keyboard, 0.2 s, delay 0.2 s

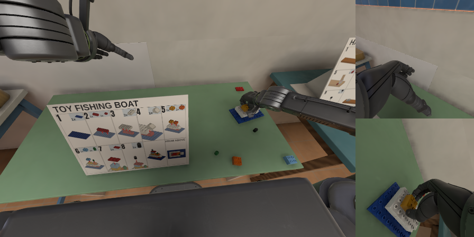R 348 467 387, 36 93 11, -33 1 94, 26, tips 13 20 104, 20 58 105, 6 58 105, -9 36 47, -18 35 42. L -166 171 341, 46 67 58, 79 -1 -61, 81, tips 13 10 103, 18 -89 104, 3 -89 105, -11 -90 102, -24 -88 86. Base. Camera 535, 0 83 56, 100 0 0

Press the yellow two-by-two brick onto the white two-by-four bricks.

R> a1 f2 w1 x15
